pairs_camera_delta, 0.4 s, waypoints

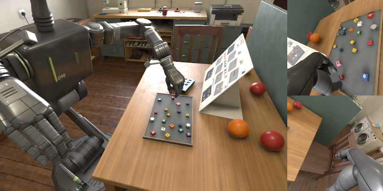R -198 87 349, 4 80 60, 87 27 -42, 96, tips 15 -12 123, 21 106 124, 4 106 125, -13 107 122, -28 104 102. L 152 -9 865, 11 76 64, -53 -50 69, 14, tips 15 -27 125, 15 -67 125, 7 -44 74, -10 -40 66, -21 -39 59. Camera 560, -4 -80 -60

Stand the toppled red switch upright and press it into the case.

R: position x=+0 y=+0 z=+0 rotation rx=+0.1 ry=+0.0 rz=+0.0 | L: position x=-3 y=+2 z=-2 rotation rx=+14.6 ry=+13.9 rz=-19.5 grip=+1 thumb thumb_x=+0 thumb_y=+0 thumb_z=+0 index index_x=+0 index_y=+0 index_z=+0 middle middle_x=+0 middle_y=+0 middle_z=+0 ring ring_x=+0 ring_y=+0 ring_z=+0 little little_x=-1 little_y=+0 little_z=-1
